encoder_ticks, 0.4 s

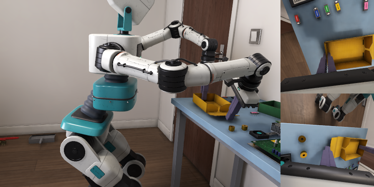R joints 83 42 -74 68 -70 92 -166, 541 -202 22, -12 48 -87, -20 85 49, 0. L joints 117 15 -116 87 118 -75 76, 475 57 33, 0 1 -100, 24 -97 -1, 5. Torso joints 208. Base. Camera 259 -1160 328, -8 97 -24, 99 10 5
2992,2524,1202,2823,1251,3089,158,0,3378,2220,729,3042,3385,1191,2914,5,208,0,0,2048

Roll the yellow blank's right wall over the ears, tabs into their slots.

3024,2506,1212,2852,1262,3106,221,36,3367,2221,726,3047,3376,1206,2918,0,208,0,0,2048
